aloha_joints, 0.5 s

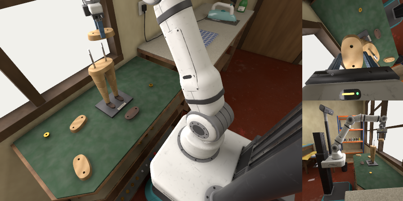R joints 10 29 69 0 82 -73, 650 -104 1149, 0 0 -100, -89 45 0, 66. Torso joints 481. Base. Camera 48 319 1443, 40 -53 -75, -81 -58 -2
[0.174, 0.504, 1.196, 0.001, 1.440, -1.274, 0.60, 0.481, 0.000, 0.000, 0.000]

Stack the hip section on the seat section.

[0.038, 0.324, 1.396, -0.002, 1.417, -1.567, 0.53, 0.481, 0.000, 0.000, 0.000]
